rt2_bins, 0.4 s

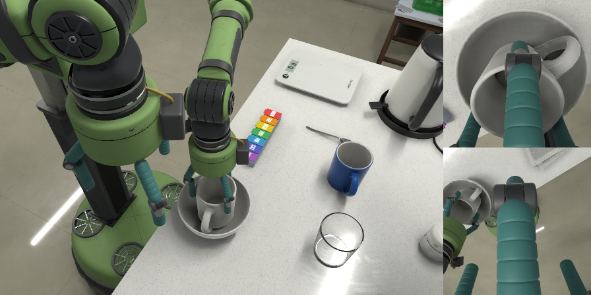R 461 -340 343, 0 0 -100, 0 -100 0, 102. L 475 -167 94, 9 -7 -99, -7 -100 6, 78. Camera 658 -516 714, -28 57 -77, 89 46 1

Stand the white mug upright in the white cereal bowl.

0 128 128 128 128 128 128 0 128 128 127 128 128 128 27
